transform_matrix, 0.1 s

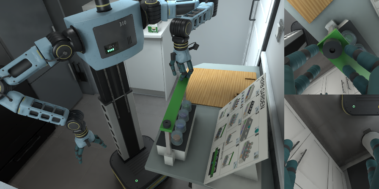R 212 -320 -6, 0 0 -100, 0 100 0, 112, tips 19 -66 131, 19 66 131, -19 66 131, -19 -66 131. L 332 174 252, 0 0 -100, 99 -16 0, 37, tips 19 26 131, 19 -27 131, -19 -26 131, -19 26 131. Base. Camera 874 -361 761, -68 39 -62, 58 80 -14
right matrix: -1.000 -0.001 -0.002 0.212 -0.001 1.000 0.001 -0.320 0.002 0.001 -1.000 -0.006; gripper: 0.112; thumb: 0.019 -0.066 0.131; index: 0.019 0.066 0.131; middle: -0.019 0.066 0.131; ring: -0.019 -0.066 0.131
left matrix: 0.161 0.987 -0.003 0.332 0.987 -0.161 0.002 0.174 0.001 -0.003 -1.000 0.252; gripper: 0.037; thumb: 0.019 0.026 0.131; index: 0.019 -0.027 0.131; middle: -0.019 -0.026 0.131; ring: -0.019 0.026 0.131
base: 0.000 0.000 0.000

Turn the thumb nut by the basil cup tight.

right matrix: -1.000 -0.001 -0.003 0.212 -0.001 1.000 0.001 -0.320 0.003 0.001 -1.000 -0.006
left matrix: -0.458 0.889 -0.005 0.344 0.889 0.458 0.000 0.176 0.002 -0.004 -1.000 0.251; gripper: 0.036; index: 0.019 -0.026 0.131
